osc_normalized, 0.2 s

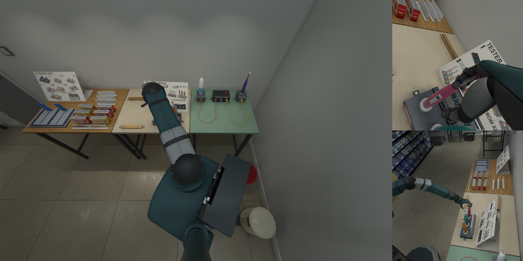R 636 -418 221, -3 1 -100, 81 -59 -3, 48, tips 15 15 124, 24 73 124, 4 84 124. Base. Head -64 57. Camera -31 112 1055, 24 -48 -84, -90 -44 0

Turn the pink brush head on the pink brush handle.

[-0.009, 0.009, 0.001, 0.000, 0.000, 0.000, -0.34, 0.000, 0.000, 0.000, -0.004, 0.017, 0.002, 0.011, -0.015, 0.005, 0.000, 0.000, 0.000, 0.000, 0.000]
